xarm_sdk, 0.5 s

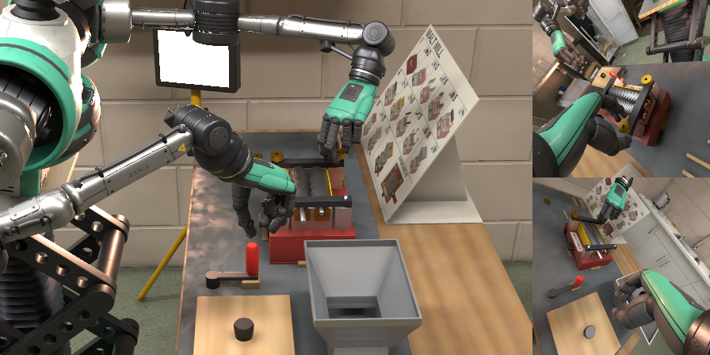R 415 -270 202, 0 0 -100, 82 57 0, 18, tips 15 31 124, 23 63 125, 6 64 125, -10 40 66, -21 39 60. L 572 68 149, 0 -1 -100, 60 80 -1, 31, tips 14 -23 124, 24 -70 125, 6 -70 125, -10 -41 64, -21 -40 57. Base. Camera 385 -1298 858, 3 87 -49, 100 -4 0
right.set_servo_cartesian([414.7, -270.4, 202.1, -179.9, -0.2, 124.5])
right.set_gripper_position(157)
right.move_thumb(15.2, 30.8, 124.3)
right.move_index(23.4, 63.4, 125.0)
right.move_middle(5.7, 63.7, 125.0)
right.move_ring(-10.1, 40.2, 65.9)
right.move_little(-21.1, 38.8, 59.5)
left.set_servo_cartesian([571.9, 67.7, 149.4, -179.4, 0.3, 142.8])
left.set_gripper_position(278)
left.move_thumb(14.4, -23.3, 124.1)
left.move_index(23.9, -69.9, 125.2)
left.move_middle(6.3, -69.5, 125.0)
left.move_ring(-9.8, -40.5, 63.6)
left.move_little(-21.5, -39.6, 57.1)
base.move(0.0, 0.0, 0.0)

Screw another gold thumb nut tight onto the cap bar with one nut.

right.set_servo_cartesian([414.6, -269.6, 202.9, -179.9, -0.1, 124.5])
right.set_gripper_position(162)
right.move_thumb(15.2, 31.3, 124.3)
right.move_ring(-10.2, 40.2, 66.0)
right.move_little(-21.6, 38.7, 59.9)
left.set_servo_cartesian([570.9, 68.6, 148.7, -179.4, -0.5, 202.5])
left.set_gripper_position(281)
left.move_thumb(14.3, -23.1, 123.7)
left.move_index(23.9, -70.0, 125.2)
left.move_middle(5.8, -70.1, 125.0)
left.move_ring(-9.8, -40.5, 65.5)
left.move_little(-21.5, -39.5, 58.7)
base.move(0.0, 0.1, 0.0)
